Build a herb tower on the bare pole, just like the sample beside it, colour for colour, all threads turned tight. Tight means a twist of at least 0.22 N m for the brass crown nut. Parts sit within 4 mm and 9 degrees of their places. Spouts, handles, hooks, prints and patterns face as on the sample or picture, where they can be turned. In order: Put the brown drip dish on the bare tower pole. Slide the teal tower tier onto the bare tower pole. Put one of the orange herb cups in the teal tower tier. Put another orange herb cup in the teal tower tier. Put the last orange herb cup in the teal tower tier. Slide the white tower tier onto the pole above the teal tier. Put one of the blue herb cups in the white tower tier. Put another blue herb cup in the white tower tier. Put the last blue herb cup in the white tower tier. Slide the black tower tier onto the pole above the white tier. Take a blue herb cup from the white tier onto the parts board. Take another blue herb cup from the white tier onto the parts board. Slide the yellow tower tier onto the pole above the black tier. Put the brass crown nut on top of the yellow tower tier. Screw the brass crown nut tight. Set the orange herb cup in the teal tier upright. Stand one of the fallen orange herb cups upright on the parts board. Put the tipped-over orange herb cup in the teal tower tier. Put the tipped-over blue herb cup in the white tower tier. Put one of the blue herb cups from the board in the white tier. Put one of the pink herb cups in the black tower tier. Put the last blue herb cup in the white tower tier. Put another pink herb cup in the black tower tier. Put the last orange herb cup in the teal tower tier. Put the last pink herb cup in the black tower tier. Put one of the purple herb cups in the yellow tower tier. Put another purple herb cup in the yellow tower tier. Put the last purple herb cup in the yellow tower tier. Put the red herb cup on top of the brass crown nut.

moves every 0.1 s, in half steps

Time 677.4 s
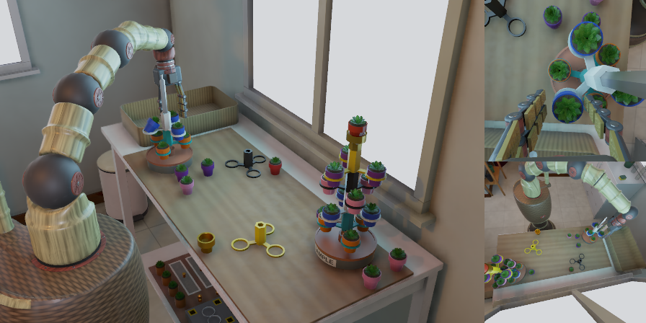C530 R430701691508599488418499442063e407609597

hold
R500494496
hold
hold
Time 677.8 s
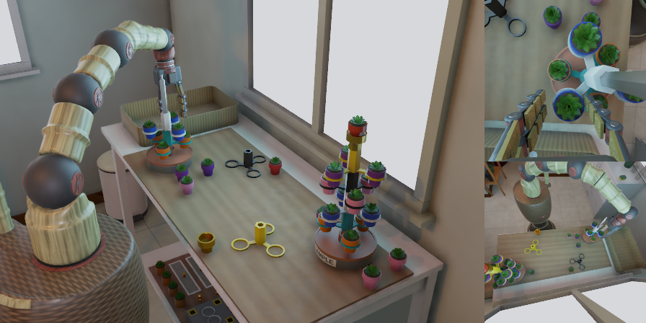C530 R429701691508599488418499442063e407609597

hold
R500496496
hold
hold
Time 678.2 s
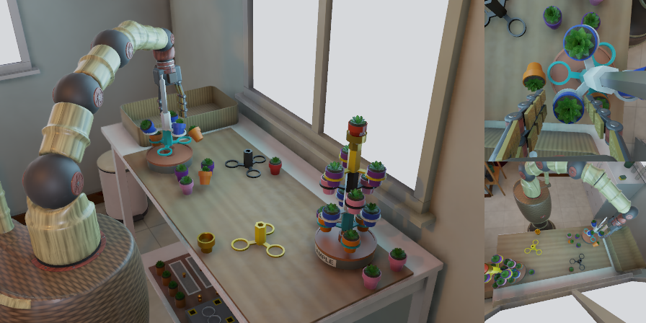C530 R429701691508599488418499442063e407609597

hold
hold
hold
hold
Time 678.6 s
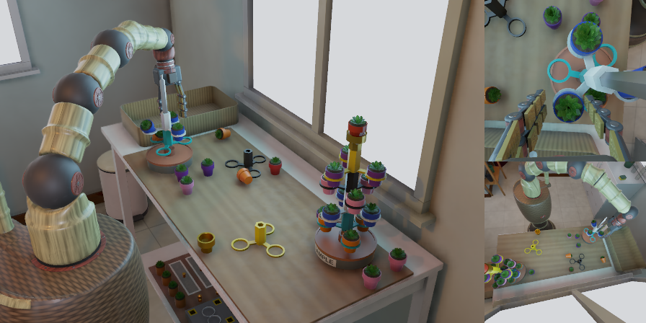C530 R429701691508599488418499442063e407609597

hold
hold
hold
R500496496
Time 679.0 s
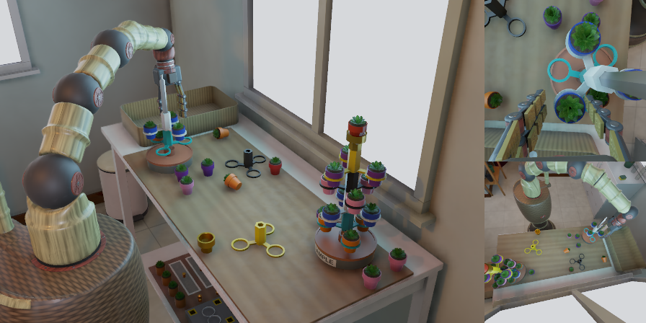C530 R429701691508599488418499442063e407609597

hold
hold
hold
hold
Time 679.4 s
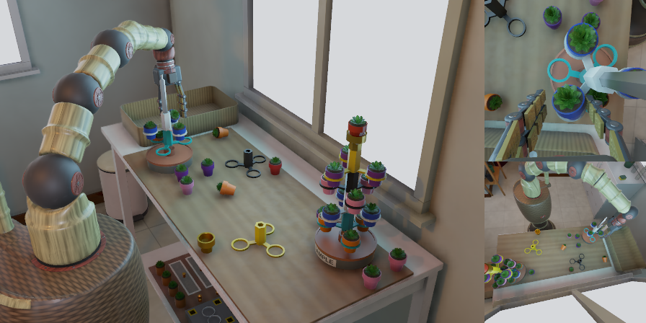C530 R429701691508599488418499442063e407609597

hold
hold
hold
hold
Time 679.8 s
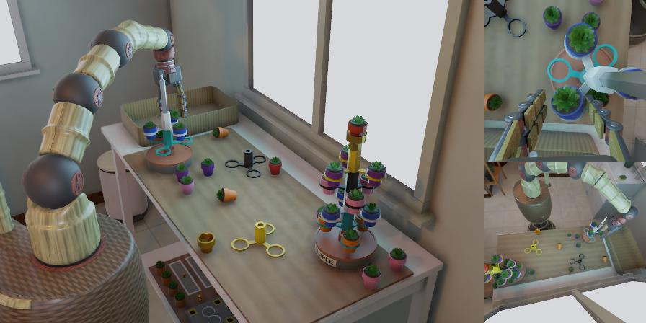C530 R429701691508599488418499442063e407609597

hold
hold
hold
hold
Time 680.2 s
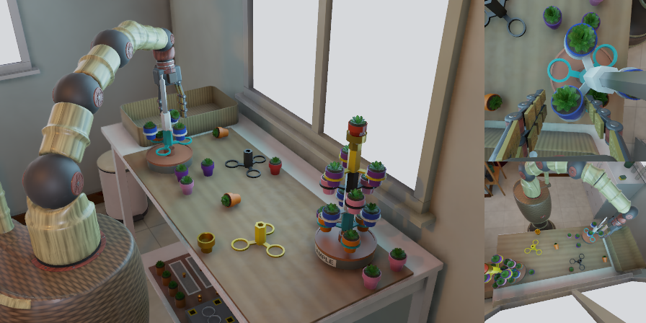C530 R429701691508599488418499442063e407609597

hold
hold
hold
hold
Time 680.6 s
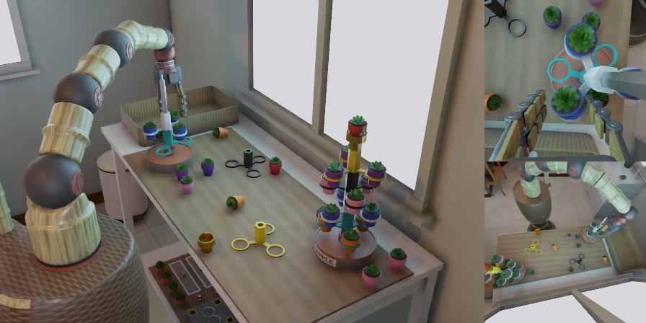C530 R429701691508599488418499442063e407609597

hold
hold
hold
hold
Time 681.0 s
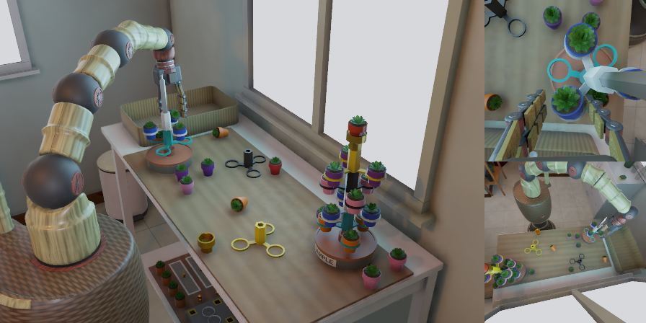C530 R429701691508599488418499442063e407609597

hold
hold
hold
hold
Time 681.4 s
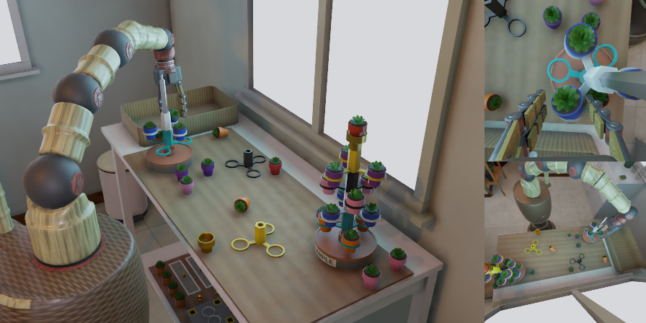C530 R429701691508599488418499442063e407609597

hold
hold
hold
hold
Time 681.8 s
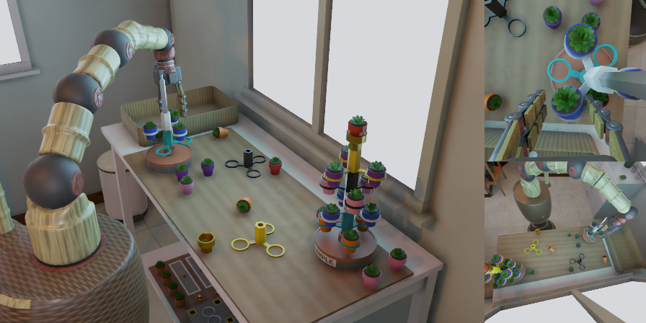C530 R429701691508599488418499442063e407609597

hold
hold
hold
hold
